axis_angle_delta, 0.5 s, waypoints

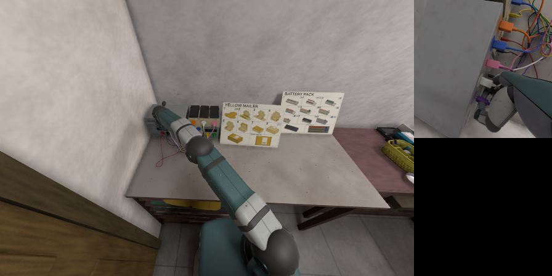R 699 540 143, 49 77 -40, 1 -47 -88, 0, tips 17 35 107, 19 56 108, 7 45 63. Base. Camera 18 177 756, 68 3 -74, 4 -100 0

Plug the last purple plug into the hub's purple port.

position: 1.1 -0.1 0.0; rotation: -0.03 0.00 -1.00 0.5; gripper: 0.0; thumb: 0.3 1.9 -1.2; index: 0.3 -1.7 -1.2; middle: 0.0 0.0 0.0
base: 0.0 0.0 0.0
